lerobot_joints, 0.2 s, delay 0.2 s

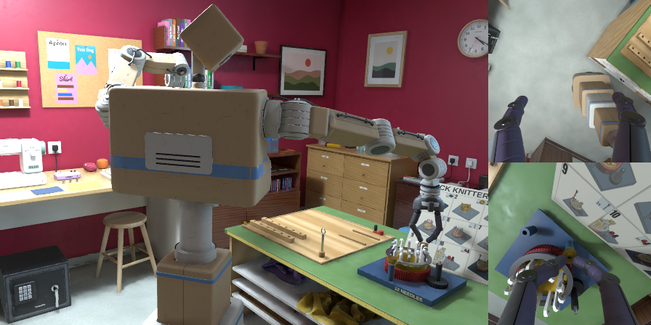R joints 77 55 -115 16 -70 32 145, 311 -689 899, 0 0 -100, 5 -100 0, 8, tips 0 -13 147, 0 12 147. L joints 129 20 -125 73 -83 39 -136, 454 279 1163, 0 0 -100, 0 -100 0, 126, tips 0 75 146, 0 -74 147. Torso joints 578. Base. Camera -1069 -448 1380, 95 26 -19, 27 -96 2
{"right_j1.pos": 77.2, "right_j2.pos": 55.4, "right_j3.pos": -115.0, "right_j4.pos": 15.5, "right_j5.pos": -70.4, "right_j6.pos": 31.7, "right_j7.pos": 144.6, "right_grip.pos": 7, "right_thumb_x.pos": 0.0, "right_thumb_y.pos": -12.6, "right_thumb_z.pos": 147.1, "right_index_x.pos": 0.0, "right_index_y.pos": 12.2, "right_index_z.pos": 147.3, "left_j1.pos": 128.9, "left_j2.pos": 20.4, "left_j3.pos": -124.6, "left_j4.pos": 73.3, "left_j5.pos": -83.5, "left_j6.pos": 39.4, "left_j7.pos": -135.9, "left_grip.pos": 100, "left_thumb_x.pos": 0.0, "left_thumb_y.pos": 74.6, "left_thumb_z.pos": 146.0, "left_index_x.pos": 0.0, "left_index_y.pos": -74.1, "left_index_z.pos": 146.5, "t1.pos": 578.3, "forward.pos": 0.0, "left.pos": 0.0, "turn_left.pos": 0.0}

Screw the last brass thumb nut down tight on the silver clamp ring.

{"right_j1.pos": 78.5, "right_j2.pos": 56.8, "right_j3.pos": -116.5, "right_j4.pos": 19.3, "right_j5.pos": -69.0, "right_j6.pos": 31.4, "right_j7.pos": 134.6, "right_grip.pos": 4, "right_thumb_x.pos": 0.0, "right_thumb_y.pos": -11.4, "right_thumb_z.pos": 146.6, "right_index_x.pos": 0.0, "right_index_y.pos": 10.5, "right_index_z.pos": 146.3, "left_j1.pos": 128.9, "left_j2.pos": 20.4, "left_j3.pos": -124.6, "left_j4.pos": 73.4, "left_j5.pos": -83.4, "left_j6.pos": 39.3, "left_j7.pos": -135.9, "left_grip.pos": 100, "left_thumb_x.pos": 0.0, "left_thumb_y.pos": 74.6, "left_thumb_z.pos": 146.0, "left_index_x.pos": 0.0, "left_index_y.pos": -74.1, "left_index_z.pos": 146.5, "t1.pos": 578.3, "forward.pos": -0.1, "left.pos": -0.2, "turn_left.pos": 0.0}
